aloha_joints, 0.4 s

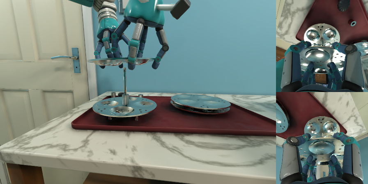R joints 139 14 -109 73 -39 52 146, 443 150 162, 18 29 -94, -25 94 24, 80, tips 0 -47 123, 47 0 124, 0 46 123, -47 0 123. L joints 115 64 -102 81 -42 85 46, 499 241 163, -18 -29 -94, 95 20 -24, 73, tips 0 44 123, 45 0 123, 0 -43 123, -41 0 123. Torso joints 318. Base. Head 22 11. Camera 165 35 142, 91 36 -20, 37 -93 0
[2.015, 1.122, -1.785, 1.415, -0.741, 1.476, 0.808, 0.58, 0.000, 0.044, 0.123, 0.045, 0.000, 0.123, 0.000, -0.043, 0.123, -0.041, 0.000, 0.123, 2.431, 0.251, -1.902, 1.281, -0.676, 0.902, 2.541, 0.63, 0.000, -0.047, 0.123, 0.047, 0.000, 0.124, 0.000, 0.046, 0.123, -0.047, 0.000, 0.123, 0.318, 0.000, 0.000, 0.000, 0.379, 0.197]

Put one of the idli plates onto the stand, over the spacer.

[1.997, 1.093, -1.780, 1.379, -0.746, 1.490, 0.766, 0.57, 0.000, 0.042, 0.123, 0.043, 0.001, 0.123, 0.000, -0.042, 0.123, -0.041, 0.001, 0.124, 2.432, 0.238, -1.918, 1.281, -0.676, 0.887, 2.574, 0.63, 0.000, -0.046, 0.124, 0.046, 0.000, 0.123, 0.000, 0.047, 0.123, -0.045, 0.000, 0.124, 0.318, 0.000, 0.000, 0.000, 0.378, 0.197]
